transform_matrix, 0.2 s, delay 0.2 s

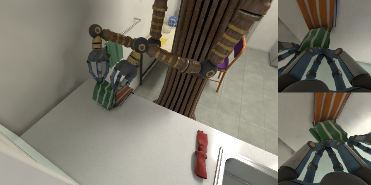R 568 -348 1092, 45 38 -81, 39 73 56, 5, tips 0 -8 179, 11 0 178, 0 17 179, -10 1 179. L 551 -216 1090, 53 -24 -81, -58 60 -55, 4, tips 0 8 178, 12 1 179, 1 -15 179, -12 1 179. Camera 936 250 1701, -53 -40 -75, -61 79 0
right matrix: -0.804 0.389 0.449 0.568 0.566 0.732 0.379 -0.348 -0.181 0.559 -0.809 1.092; gripper: 0.005; thumb: 0.000 -0.008 0.179; index: 0.011 0.000 0.178; middle: 0.000 0.017 0.179; ring: -0.010 0.001 0.179
left matrix: -0.622 -0.578 0.529 0.551 -0.763 0.599 -0.243 -0.216 -0.176 -0.555 -0.813 1.090; gripper: 0.004; thumb: 0.000 0.008 0.178; index: 0.012 0.001 0.179; middle: 0.001 -0.015 0.179; ring: -0.012 0.001 0.179

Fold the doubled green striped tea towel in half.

right matrix: -0.803 0.386 0.454 0.544 0.566 0.734 0.377 -0.353 -0.188 0.559 -0.807 1.075; gripper: 0.000; thumb: 0.000 0.008 0.169; index: -0.011 0.000 0.164; middle: 0.000 -0.007 0.165; ring: 0.013 0.000 0.163
left matrix: -0.620 -0.573 0.537 0.526 -0.762 0.602 -0.238 -0.219 -0.186 -0.557 -0.809 1.074; gripper: 0.000; thumb: 0.000 -0.006 0.170; index: -0.010 0.000 0.164; middle: 0.000 0.009 0.165; ring: 0.012 0.000 0.164
